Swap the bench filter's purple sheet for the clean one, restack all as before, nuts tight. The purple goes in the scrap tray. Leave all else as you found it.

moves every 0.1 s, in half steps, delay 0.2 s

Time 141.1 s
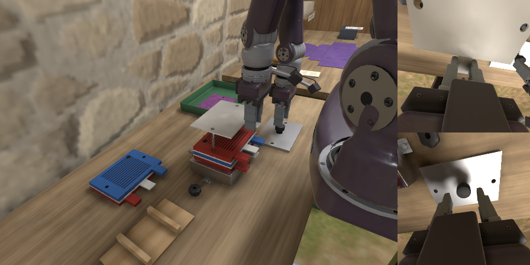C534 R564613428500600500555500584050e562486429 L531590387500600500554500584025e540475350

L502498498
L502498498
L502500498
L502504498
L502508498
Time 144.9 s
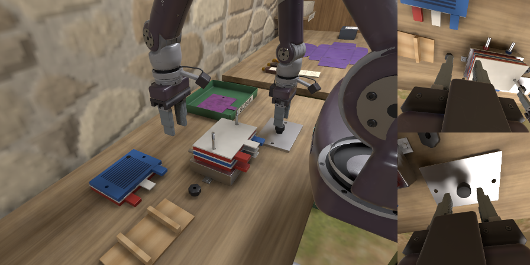C534 R564613428500600500555500584050e562486429 L478587382501600500554499584041e511482345

L478600496
L496596496
L502576498
L502548498
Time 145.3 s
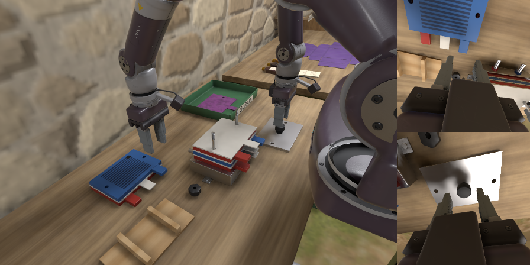C534 R564613428500600500555500584050e562486429 L465602381501600500554500584041e501496348

L502520498
hold
hold
L500516498
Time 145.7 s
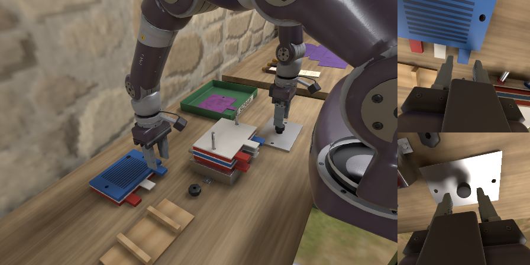C534 R564613428500600500555500584050e562486429 L465613381500600500554500584041e499504350

L500534498
L500540498
L502532498
L502518498
